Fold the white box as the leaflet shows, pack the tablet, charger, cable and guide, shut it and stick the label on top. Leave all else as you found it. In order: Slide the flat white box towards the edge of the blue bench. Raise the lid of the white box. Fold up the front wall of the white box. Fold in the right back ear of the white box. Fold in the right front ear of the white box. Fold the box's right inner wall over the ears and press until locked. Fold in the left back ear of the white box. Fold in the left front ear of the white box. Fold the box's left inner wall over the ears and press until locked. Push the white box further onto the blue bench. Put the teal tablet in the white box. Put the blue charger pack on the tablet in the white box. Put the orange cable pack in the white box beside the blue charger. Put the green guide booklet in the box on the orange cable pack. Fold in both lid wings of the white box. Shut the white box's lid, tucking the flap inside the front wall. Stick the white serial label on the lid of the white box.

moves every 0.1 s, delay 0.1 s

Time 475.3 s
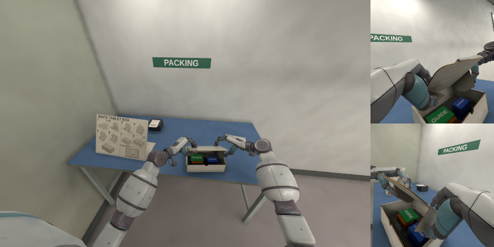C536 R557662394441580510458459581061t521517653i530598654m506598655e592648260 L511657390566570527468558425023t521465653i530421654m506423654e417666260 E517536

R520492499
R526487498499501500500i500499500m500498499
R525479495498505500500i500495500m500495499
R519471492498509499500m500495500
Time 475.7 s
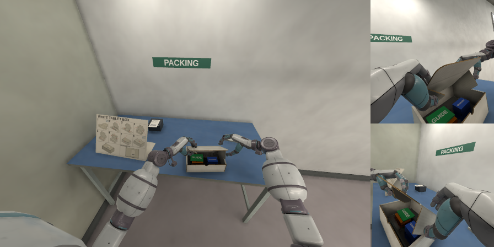C536 R566658393441580510459460582060t522517653i530598654m506597654e596646260 L511657390566570527468558425023t521465653i530421654m506423654e417666260 E517536

R510464488497513498500i500495500m500496500
R500460486496516497500t500508500m500499500
R487462487495516497500t500501500i501500500
R475467489494514496500t500503500i501500500m500499500
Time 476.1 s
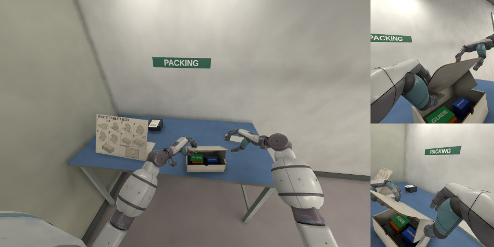C536 R569642389447583518475465590051t522521653i530592654m506593654e602647252 L511657390566570527468558425023t521465653i530421655m506423654e417666260 E517536

R462475491493511495500t500504500i500497500
R453481493492510495500t501516498i499490499m500495499
R449488494493509496500t500502500i499500500m499500500
R448494494495507497500e471508514
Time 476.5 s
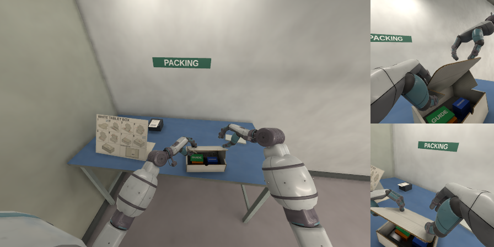C536 R553632385456588517490476597038t522530652i530586654m506590654e600648253 L511657390566570527468558425023t521465653i530421655m506423654e417666260 E517536

R450500494496506499500m500502501e468510510
R453505494497506500500
R464509492499504500500
R476512489500502500500
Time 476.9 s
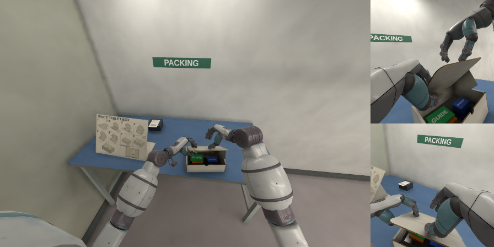C536 R532633382459590516499482598047t522524653i529592654m506592655e587652257 L511657390566570527468558425023t521465653i530421655m506423654e417666260 E517536

R489517486502501500500
R496523484505500500500
R500526484506500500500 Li500498500m500497500
R501526487507500500500t499497500 Lt500501499i500494500m500493500
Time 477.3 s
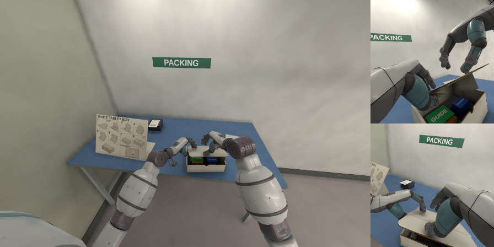C536 R528641377460589521500477597046t522526653i529592654m506592655e583657249 L511657390566571526468558425023t521467654i530423654m506423654e417666260 E517536

R501526494507500500500
R500525499507500500500t498495501
R500521504508500500500t498495501 Lt502496499
R500520506508500500500 Lt502494499
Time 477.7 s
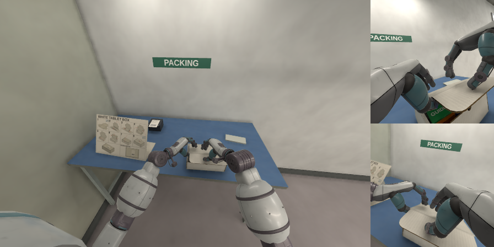C536 R528649375460587530500468595047t522524653i529592654m506592655e583661237 L511657390566570527468558425034t519471653i530417654m506417654e417666260 E517536

R500518509508500501500 Lt503494500
R500516511508500501500 Lt503493500
R500513514508500500500 Lt504493500
R500511515508500500500t500502500
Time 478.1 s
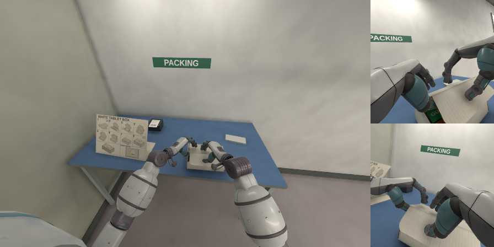C536 R528655379459583538500458591051t520520654i529592654m506592655e581663232 L511657391566570527468558425032t519469653i530417654m506417654e417666260 E517536

R500508513507500500500 Lt504495499
R500506510506500501500t500506500 Lt505496499
R500504507t501508500
R500504504t501509500 Lt505498500
